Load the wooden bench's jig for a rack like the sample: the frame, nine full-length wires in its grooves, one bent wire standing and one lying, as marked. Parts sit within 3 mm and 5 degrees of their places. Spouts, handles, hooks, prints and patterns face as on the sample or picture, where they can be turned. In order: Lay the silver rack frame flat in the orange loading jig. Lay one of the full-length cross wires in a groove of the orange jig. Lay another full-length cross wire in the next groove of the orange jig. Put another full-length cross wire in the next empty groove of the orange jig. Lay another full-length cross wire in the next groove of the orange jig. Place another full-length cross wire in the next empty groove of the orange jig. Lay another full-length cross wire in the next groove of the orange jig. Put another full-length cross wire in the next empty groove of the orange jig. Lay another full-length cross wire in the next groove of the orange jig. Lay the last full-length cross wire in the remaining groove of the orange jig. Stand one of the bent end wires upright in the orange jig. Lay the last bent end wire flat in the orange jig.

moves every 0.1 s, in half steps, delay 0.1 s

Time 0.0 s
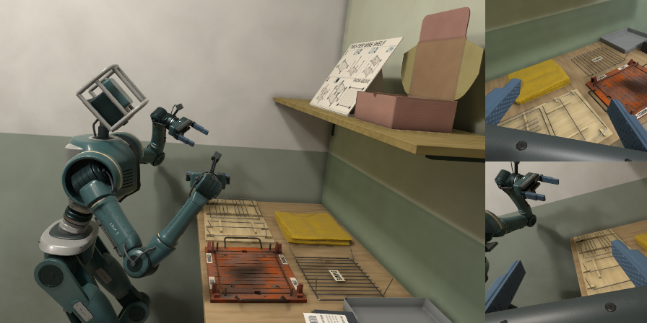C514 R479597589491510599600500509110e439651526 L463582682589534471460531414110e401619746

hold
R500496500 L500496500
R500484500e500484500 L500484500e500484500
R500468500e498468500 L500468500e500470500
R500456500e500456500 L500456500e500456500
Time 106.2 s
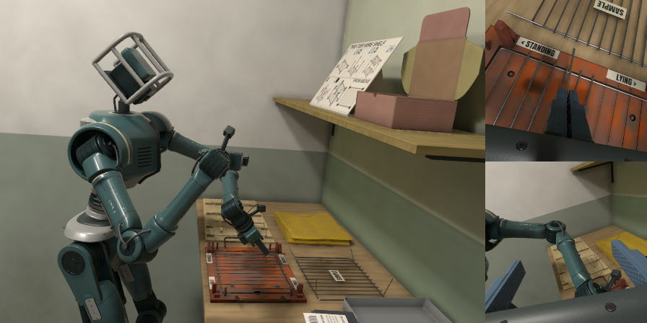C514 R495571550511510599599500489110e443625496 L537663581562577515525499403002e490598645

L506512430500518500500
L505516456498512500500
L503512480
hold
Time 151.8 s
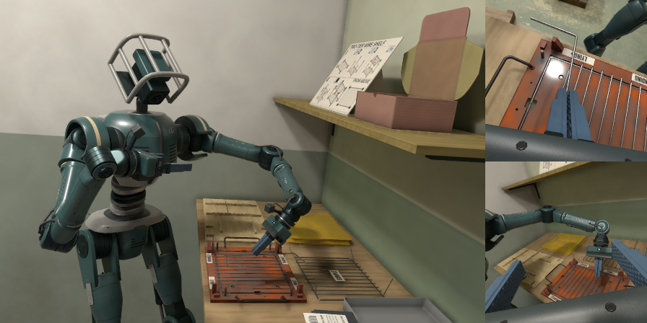C514 R462571516569510571572500430110e387625505 L523650552437576482473501596002e537586631

B500520468
B500516473
B499513478
B499510483
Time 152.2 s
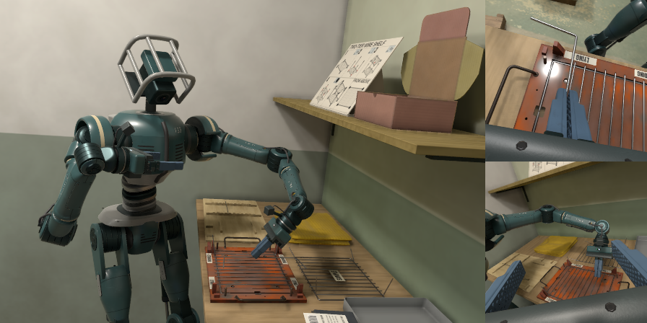C514 R458571518576510564564500423110e383625515 L522650548436576488483501599002e545586625

B500507489
B500503495
hold
hold
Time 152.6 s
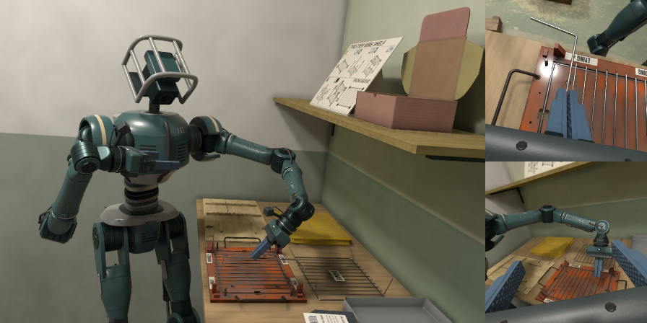C514 R457571519579510561561500421110e381625518 L522650546435576491487501599002e547586622

hold
hold
L498514500
L496530499
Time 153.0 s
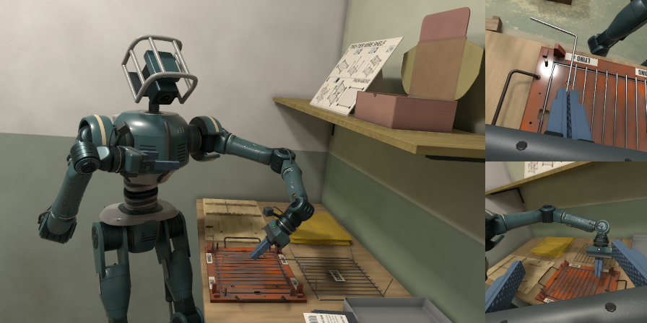C514 R457571519579510561561500421110e381625518 L522650546435576491487501599002e547586622

L496544499
L496548499
L496542499
L496530499
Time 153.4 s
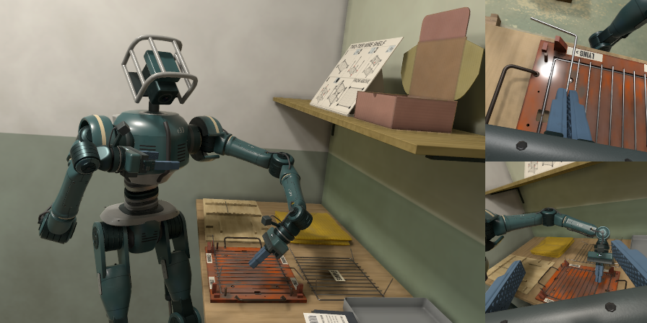C514 R457571519579510561561500421110e381625518 L521658546435576491487501599002e546591620

L498516500
hold
hold
hold
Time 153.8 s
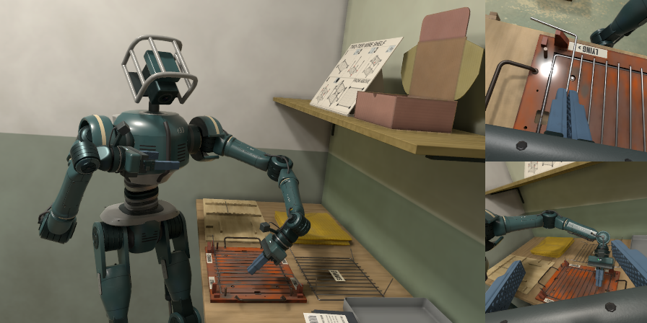C514 R457571519579510561561500421110e381625518 L520663546435576491487501599002e545593620

L502516500500498498500
L504534501
L504544503498498498500
L502546500
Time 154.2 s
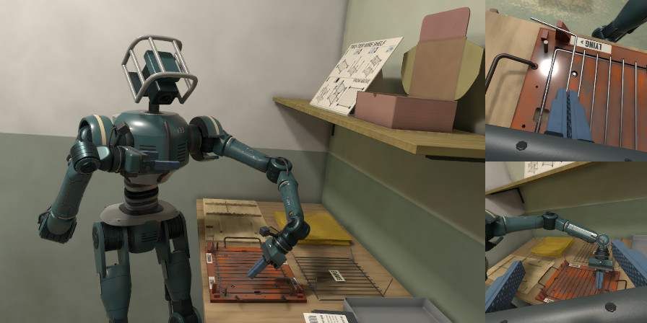C514 R456571519579510561561500421110e381625518 L521668546436576490486501599002e544595619

L502538500
L500526500
L500514500
L500508500500500500510
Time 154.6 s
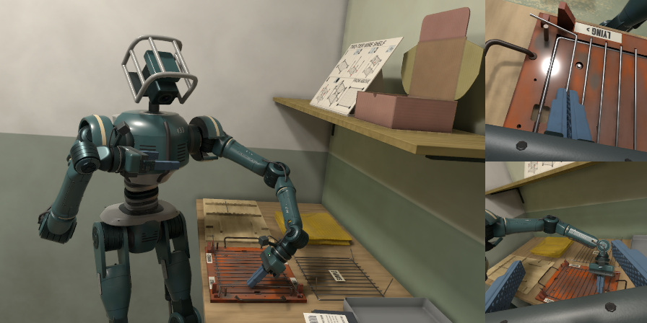C514 R457571519579510561561500421110e381625518 L521675546437577489485502599002e542599618

L500502500500500500508
L500500500
hold
hold
hold
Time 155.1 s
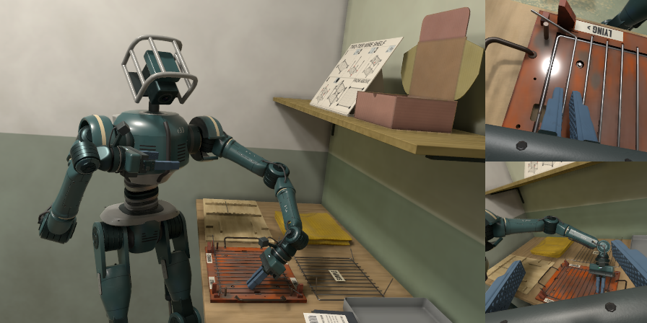C514 R456571519579510561561500421110e381625518 L521675546437577489485502599010e542600618

L500482500
L500462500
L500442500
L500430500502500500540e516456513
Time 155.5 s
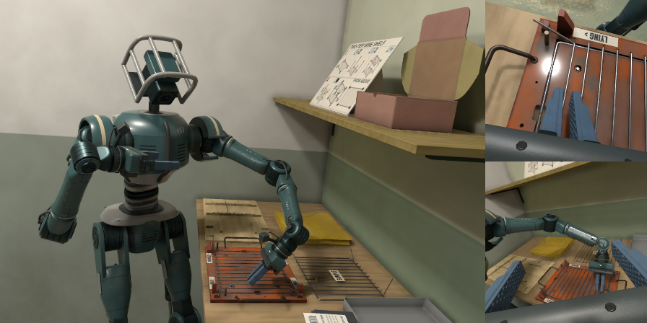C514 R456571519579510561561500421110e381625518 L521670546437577489485502599010e543598619

L497416504502500500540
L492412513500500500540
L486416528500500500538
L480422541
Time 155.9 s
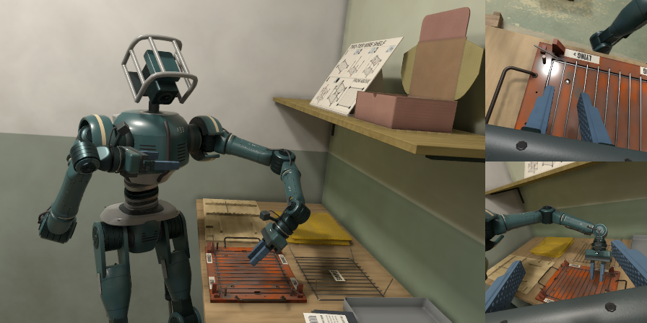C514 R456571519579510561561500421110e381625519 L520652548437577489485502599035e547588624

L474442549
L474458551
L480474541500500502500
L486482528
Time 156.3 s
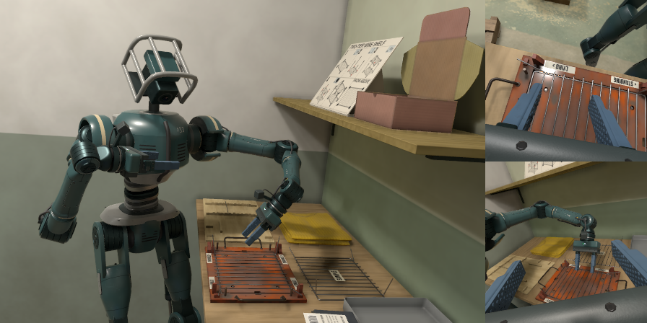C514 R456571519579510561561500421110e381625519 L515639558437577489485502599060e551581636

L492492515
hold
hold
hold
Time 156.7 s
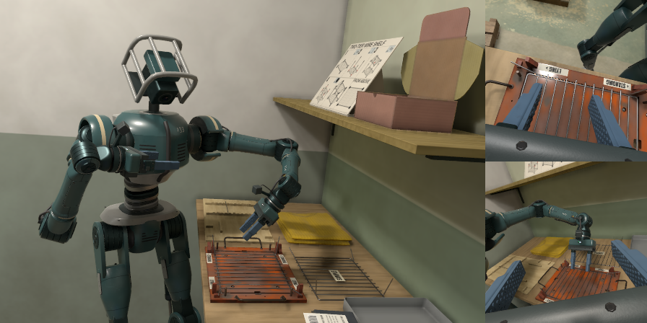C514 R456571519579510561561500421110e381625519 L513638561437577489485502599060e551580641

hold
hold
hold
hold
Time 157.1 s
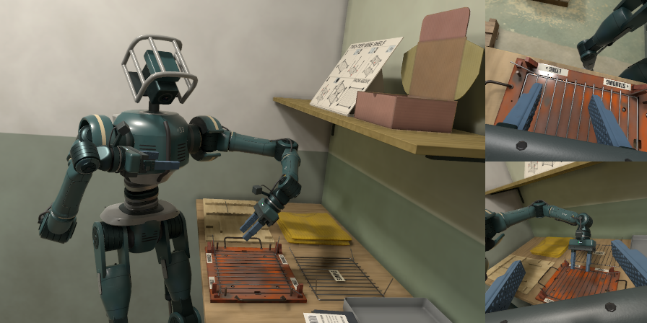C514 R456571519579510561561500421110e381625519 L513638561437577489485502599060e551580640

hold
hold
hold
hold
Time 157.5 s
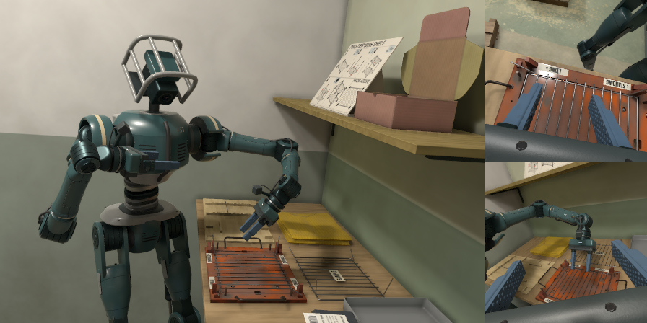C514 R456571519579510561561500421110e381625519 L513638561437577489485502599060e551580640

done
